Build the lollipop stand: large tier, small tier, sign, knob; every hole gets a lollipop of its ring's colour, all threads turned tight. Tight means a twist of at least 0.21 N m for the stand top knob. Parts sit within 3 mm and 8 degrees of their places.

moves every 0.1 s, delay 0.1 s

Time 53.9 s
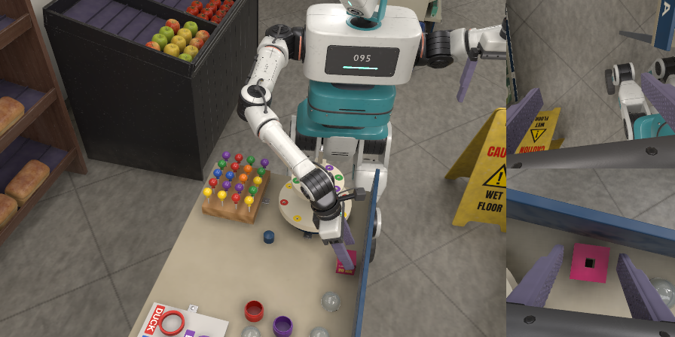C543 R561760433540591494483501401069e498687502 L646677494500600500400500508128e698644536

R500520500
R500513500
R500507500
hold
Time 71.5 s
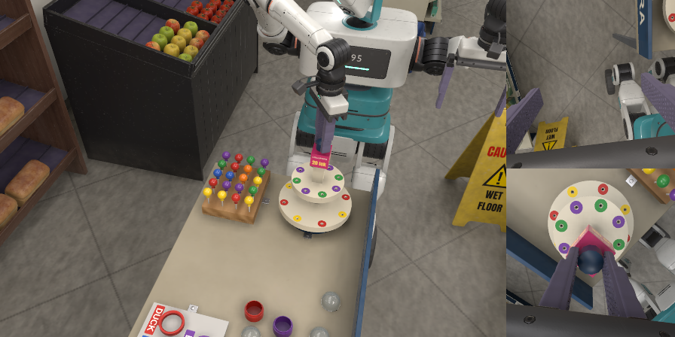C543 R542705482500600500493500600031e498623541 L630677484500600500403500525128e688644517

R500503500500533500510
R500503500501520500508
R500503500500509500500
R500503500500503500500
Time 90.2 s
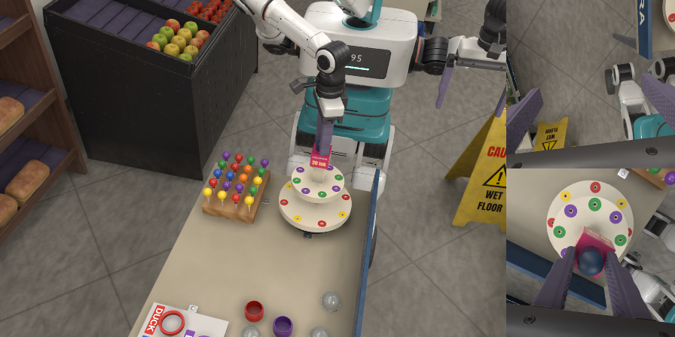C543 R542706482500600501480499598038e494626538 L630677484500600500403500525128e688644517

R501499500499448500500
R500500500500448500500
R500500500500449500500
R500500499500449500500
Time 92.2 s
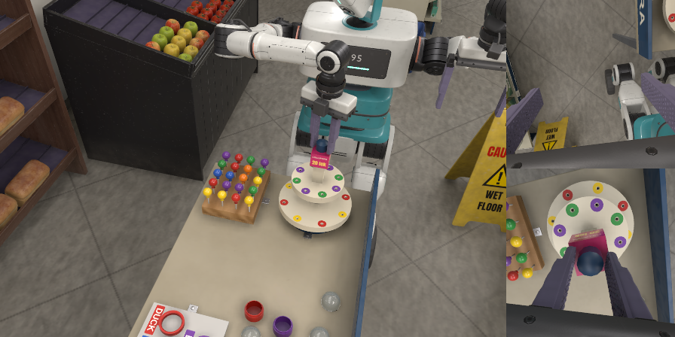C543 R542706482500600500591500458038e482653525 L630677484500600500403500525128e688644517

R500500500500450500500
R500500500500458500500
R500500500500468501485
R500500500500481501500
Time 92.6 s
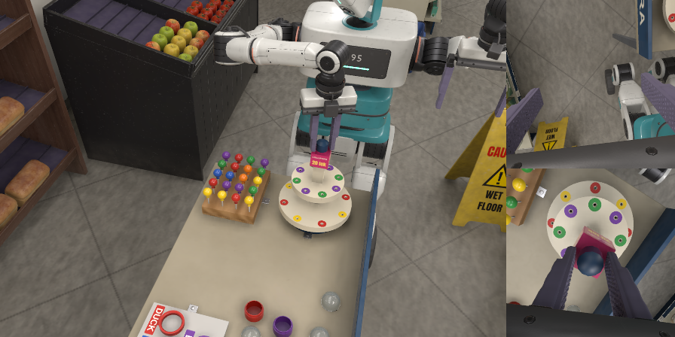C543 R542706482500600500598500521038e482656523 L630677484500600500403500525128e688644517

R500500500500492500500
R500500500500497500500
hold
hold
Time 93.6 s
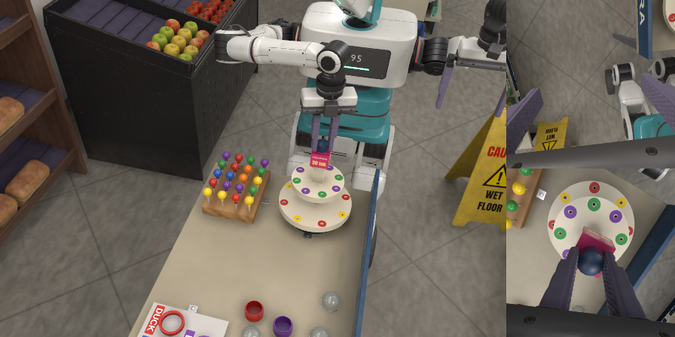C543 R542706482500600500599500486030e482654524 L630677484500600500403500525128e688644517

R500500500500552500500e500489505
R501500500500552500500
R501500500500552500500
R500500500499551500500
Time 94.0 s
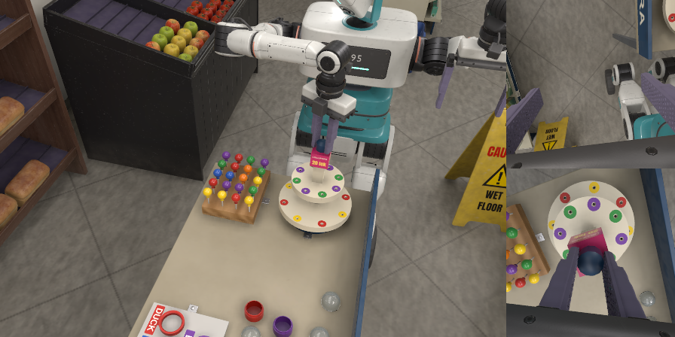C543 R542706482500600500559500419030e483650526 L630677484500600500403500525128e688644517

R500500500499551500500
R500500500500552500500e502489505
R500500500500552500500
R500500500500552500500
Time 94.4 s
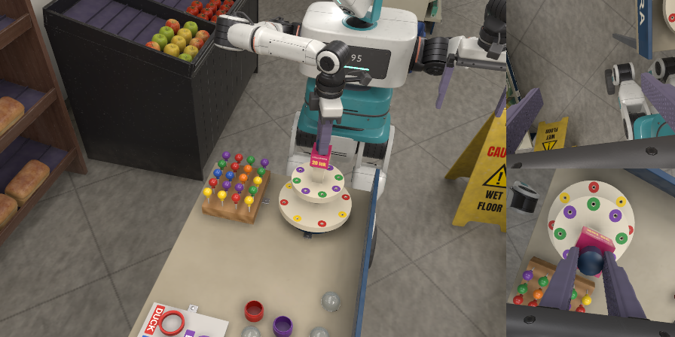C543 R542706482500600500484500401030e483645528 L630677484500600500403500525128e688644517

R500500500500552500500
R500500500500551500500e505486506
R500500500500551500500
R500500500500552501500
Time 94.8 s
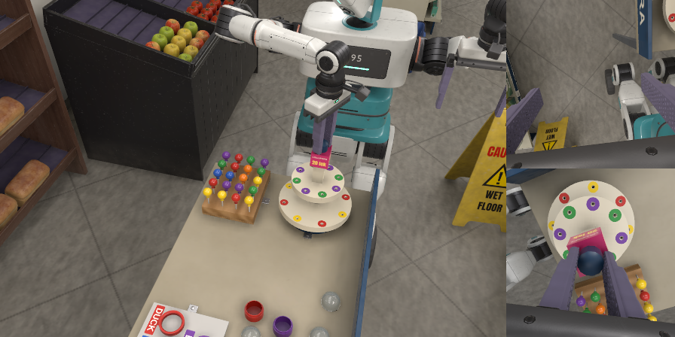C543 R542706482500600500418500442030e485640530 L630677484500600500403500525128e688644517

R500500500500552501500
R500500500500552500500
R500500500500551500500e508486508
R500500500500551501500
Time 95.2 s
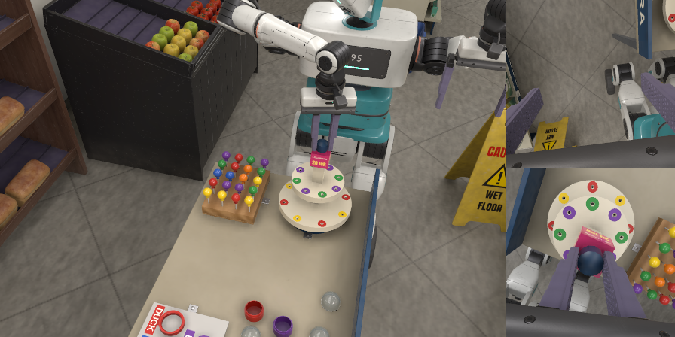C543 R542707482500600500402500519030e488635533 L630677484500600500403500525128e688644517

R500500500500552501500
R500500500500552501500
R500500500500551501500
R500500500500551500500
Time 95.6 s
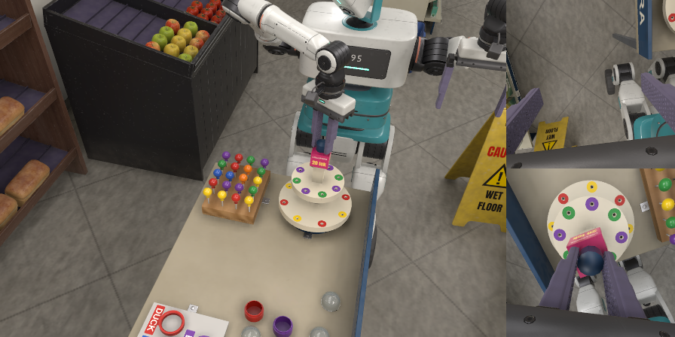C543 R542707482500600500445500583030e492629536 L630677484500600500403500525128e688644517

R500500500500552500500e514486508
R500500500500550500500
R500500500500542500500
R500500500500532500510
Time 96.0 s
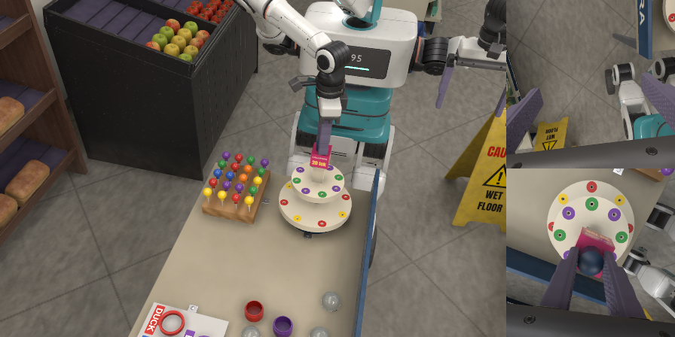C543 R542707482500600500510500600030e496625539 L630677484500600500403500525128e688644517

R500500500500519500508
R500500500500509500500
hold
hold
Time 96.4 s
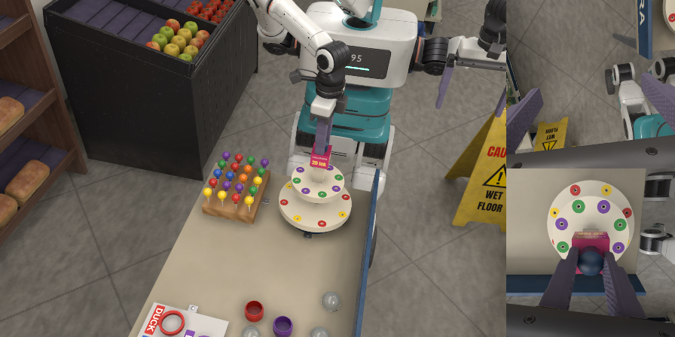C543 R542707482500600500542500591040e499622541 L630677484500600500403500525128e688644517

hold
hold
hold
R500500500501479500500
R500500500500458500500
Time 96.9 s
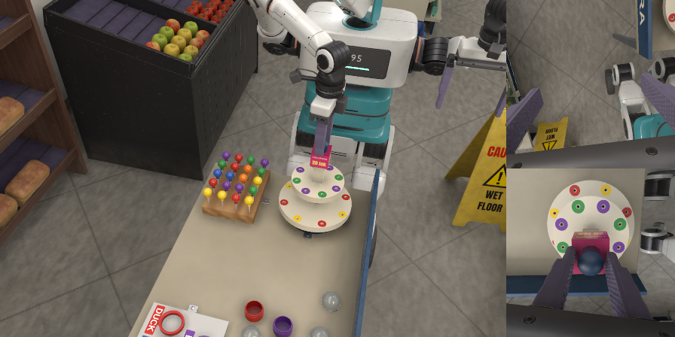C543 R542707482500600500538500593038e497624540 L630677484500600500403500525128e688644517

R500500499500452500500
R500500500500451500500
R500500500500451500500e490510494
R500501501500451500500
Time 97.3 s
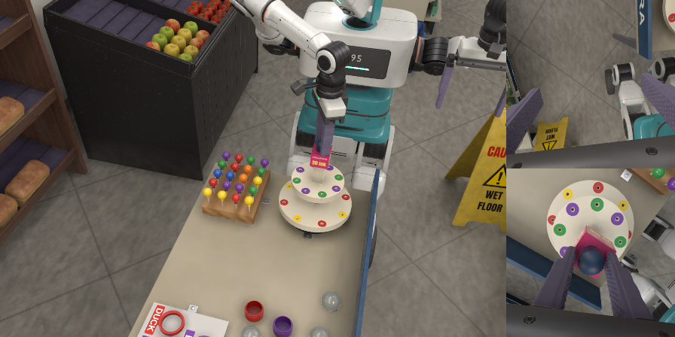C543 R542706482500600500474500597038e493628537 L630677484500600500403500525128e688644517

R500500500500451500500
R500500500500451500500
R500500500500451500500
R500500500500451500500
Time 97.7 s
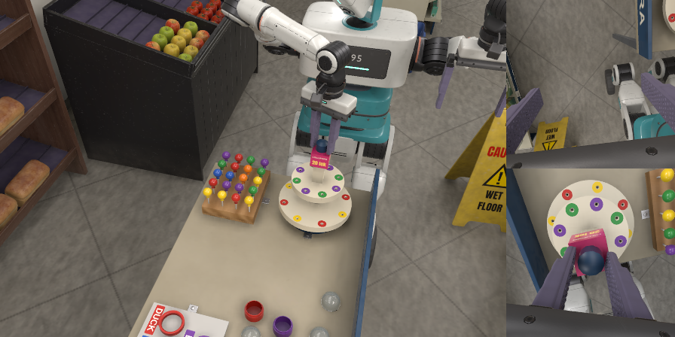C543 R542707482500600500415500552038e489633534 L630677484500600500403500525128e688644517

R500500500500451500500e494510495
R500501500500451500500
R500500500500451500500
R500500500500451500500
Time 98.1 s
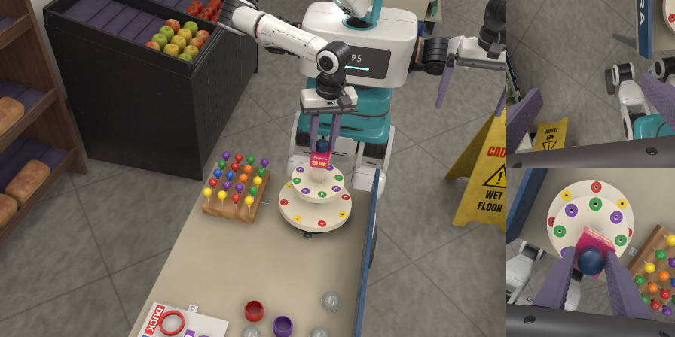C543 R542707482500600500405500470038e485640530 L630677484500600500403500525128e688644517

R500500500500451500500
R500501500500452500500e497509496
R500501500500459500500
R500500500500469500485
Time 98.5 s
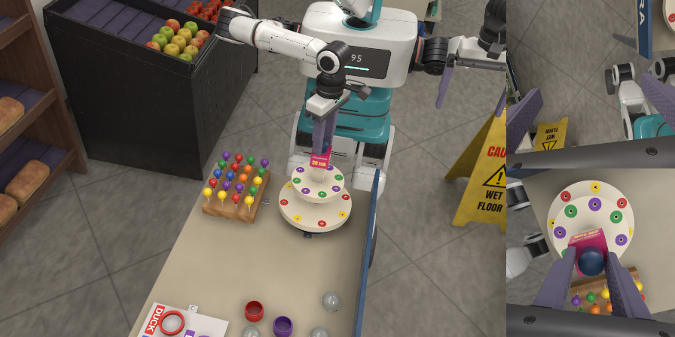C543 R542707482500600500449500414038e484644528 L630677484500600500403500525128e688645517

R500500500500481500500
R500500500500491500500
R500500500
hold
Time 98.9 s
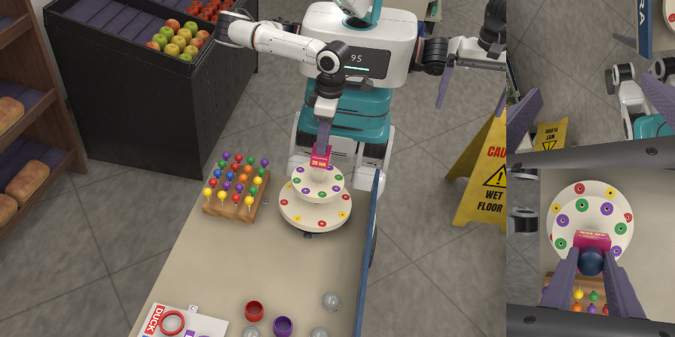C543 R542707482500600499473499404031e483645528 L630677484500600500403500525128e688644517

hold
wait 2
R500500500501521500500
R500500500501541500500
R500500500500548500500e504488506
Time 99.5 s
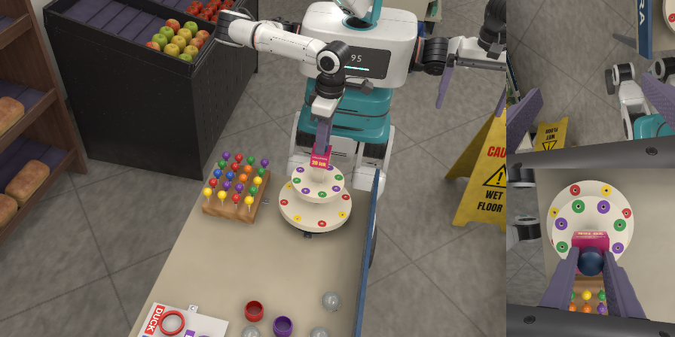C543 R542707482500600500444499417031e484644529 L630677484500600500403500525128e688644517

R500500500500548500500
R500500500500548499500
R500500500500549499500
R500500500500549500500e505487506
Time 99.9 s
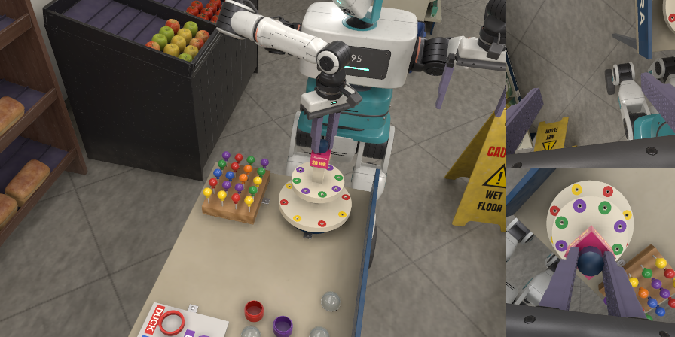C543 R542707482500600500403500477031e486639531 L630677484500600500403500525128e688645517

R500500500500548500500
R500500500500548500500
R500500500500549500500
R500500500500549500500e509486508
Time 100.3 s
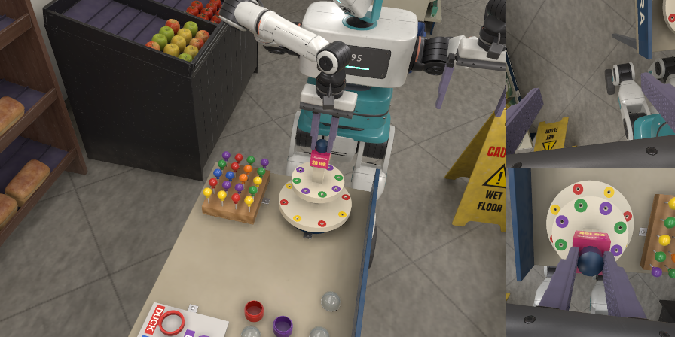C543 R542707482500600500413500550031e489634533 L630677484500600500403500525128e688644517

R500500500500547500500
R500500500500540500500
R501500500499531500510
R501500500499519500508
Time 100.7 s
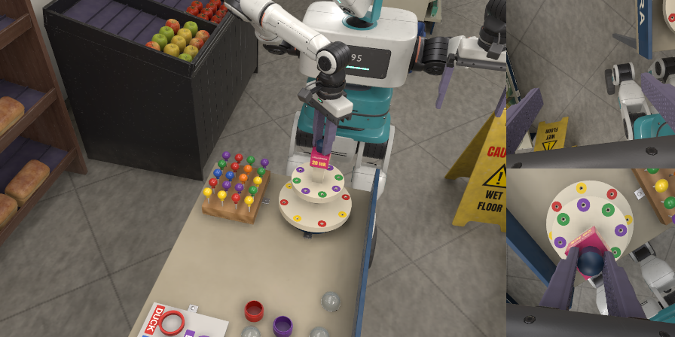C543 R542707482500600500458500591031e492629536 L630677484500600500403500525128e688644517

R501500500500509500500
R499500500500503500500
hold
hold
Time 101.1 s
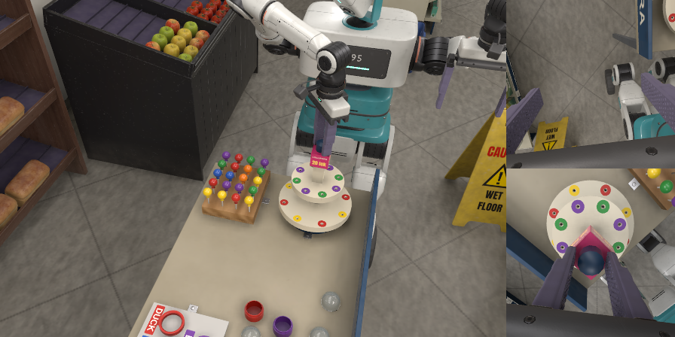C543 R542707482500600500465500594039e492628537 L630677484500600500403500525128e688644517

hold
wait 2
R500500500500495500500
R500500500500491500484
R500500500500493500500
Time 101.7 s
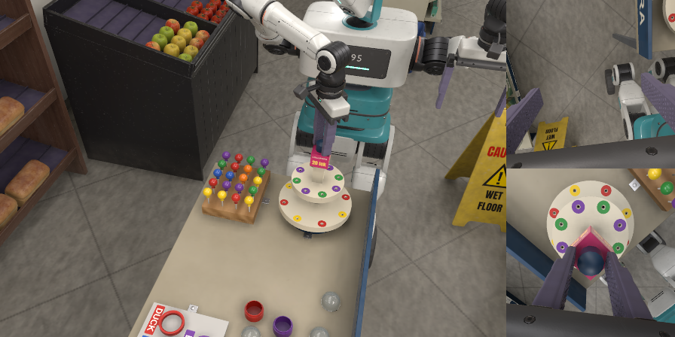C543 R542707482500600500460500592039e492629536 L630677484500600500403500525128e688644517

R500500500500496500500
hold
hold
hold
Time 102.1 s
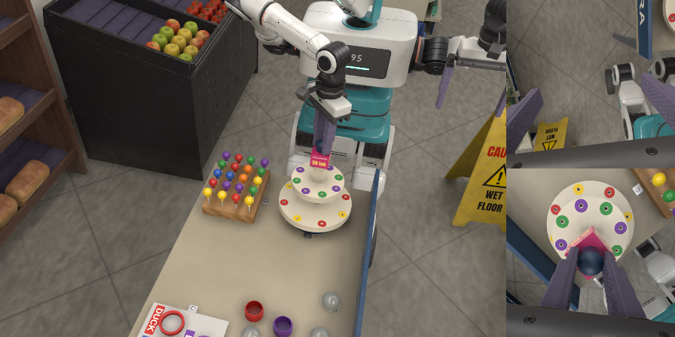C543 R542707482500600500455500589031e492629536 L630677484500600500403500525128e688644517

hold
R500500500500524500500
R500500500500546500500
R500500500500548500500e514487509
R500500500500542500500
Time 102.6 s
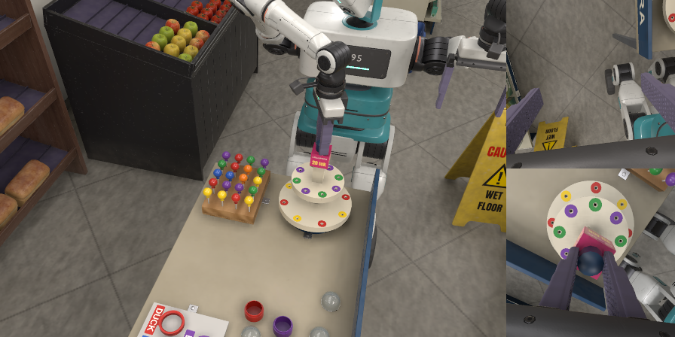C543 R542707482500600500506500600031e495625539 L630677484500600500403500525128e688644517

R500500500500535500500
R500500500500529500500
R500500500500522500500
R500500500500517500500
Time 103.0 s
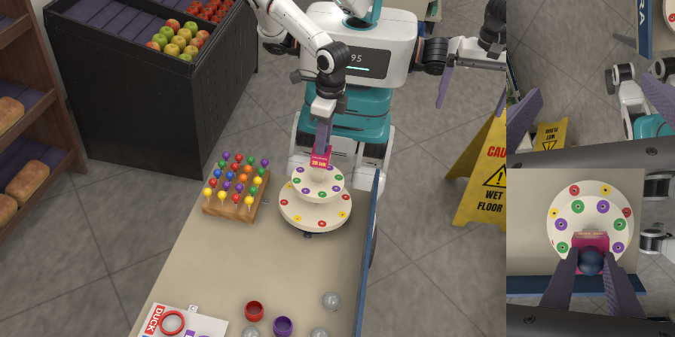C543 R542707482500600500548500588031e499622541 L630677484500600500403500525128e688644517

R500500500500510500500
hold
hold
R500500500500502500511
hold
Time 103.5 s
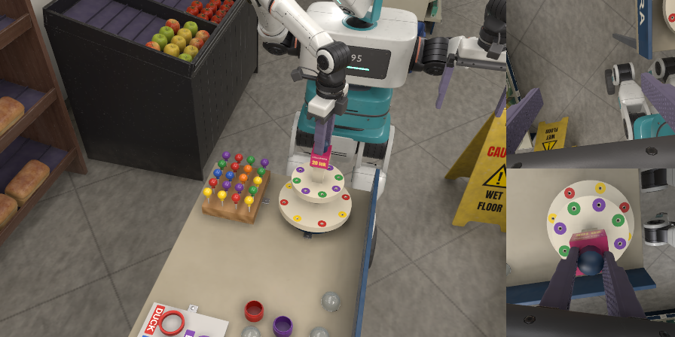C543 R542707482500600500554500584030e500622541 L630677484500600500403500525128e688644517

hold
hold
hold
hold
R500493500
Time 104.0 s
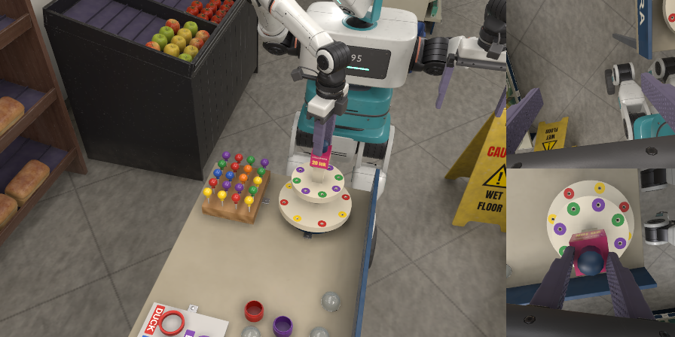C543 R542707482500600500555500583041e500622541 L630677484500600500403500525128e688644517

R500484500
R499472501
R497465501500499500500
R490471502500496500500
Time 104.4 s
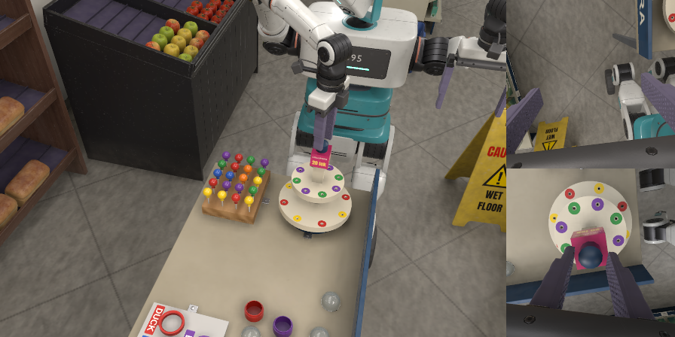C543 R542698482500600500555500583041e500620544 L630677484500600500403500525128e688644517

R482484503500492500491
R472503504500488500500
R464520506500485501500
R461529507501484500500
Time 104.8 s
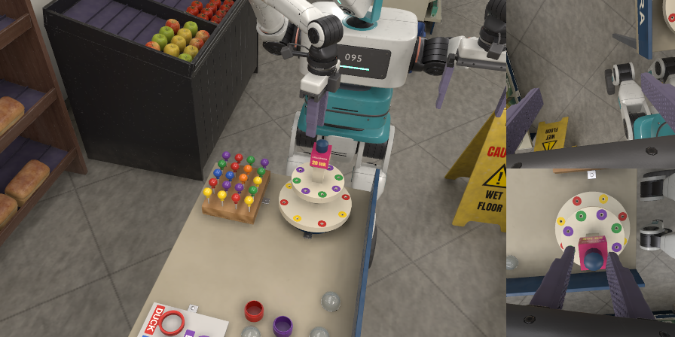C543 R532694483500600500543500590033e490621547 L630677484500600500403500525128e688644517

R460530507501484500500e460519504
R460530507500483500500e459523505
R460530507500483500500e459527506
R460530507500484501500e462529507
